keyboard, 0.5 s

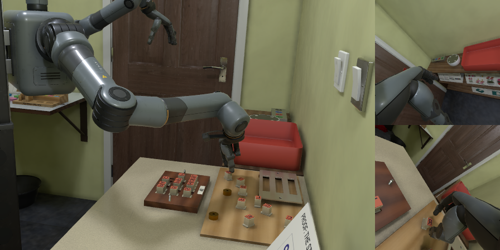R 161 447 1181, 22 97 8, -10 -6 99, 16, tips 17 24 124, 26 69 125, 6 44 75, -13 40 66. L -104 92 1685, 0 100 0, -84 0 -55, 96, tips 17 13 122, 29 -106 123, 6 -107 125, -18 -107 121. Camera 506, 1 26 97, 100 -5 0

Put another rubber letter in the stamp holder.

R> f20 x9 thumb 0 7 0 index -1 -7 0
